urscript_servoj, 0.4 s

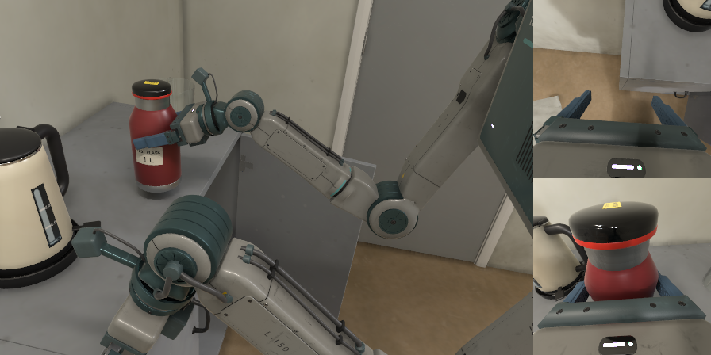R joints 20 -5 100 0 -51 -5, 749 -194 1048, 94 6 -35, 6 -100 0, 100. L joints 18 0 113 0 -105 0, 592 242 977, 43 0 -90, 0 -100 0, 110. Torso joints 832. Camera 392 538 1429, 12 -85 -51, -98 -19 8
servoj([0.3544, -0.0941, 1.7540, -0.0062, -0.8916, -0.0905]) # right
rq_move(24) # right
servoj([0.3069, 0.0056, 1.9762, 0.0063, -1.8361, -0.0028]) # left
rq_move(0) # left
set_torso([0.832])

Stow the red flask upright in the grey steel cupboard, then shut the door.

servoj([0.2283, 0.0319, 1.9582, -0.1886, -0.9771, 0.1921]) # right
rq_move(47) # right
servoj([0.3058, 0.0068, 1.9766, 0.0075, -1.8353, -0.0021]) # left
